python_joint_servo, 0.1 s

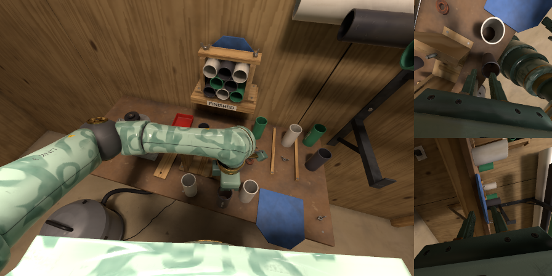R joints -5 25 -97 67 -25 -146 108, 135 -225 2, 97 -22 1, -1 0 100, 36. L joints 64 6 -90 101 98 -112 43, 320 -44 150, 0 0 -100, -100 -4 0, 29. Torso joints 416. Base. Head 3 54. Camera 114 4 664, 59 3 -81, 5 -100 0
right.servo_j([-0.079, 0.440, -1.696, 1.176, -0.432, -2.542, 1.886])
right.gripper.move(0.036)
left.servo_j([1.124, 0.104, -1.578, 1.758, 1.702, -1.959, 0.753])
left.gripper.move(0.029)
torso.move(0.416)
base.move(0.000, 0.000, 0.000)
head.move(0.054, 0.942)

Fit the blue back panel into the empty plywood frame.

right.servo_j([-0.078, 0.441, -1.697, 1.178, -0.431, -2.541, 1.885])
left.servo_j([1.107, 0.104, -1.581, 1.744, 1.679, -1.947, 0.736])
head.move(0.057, 0.944)
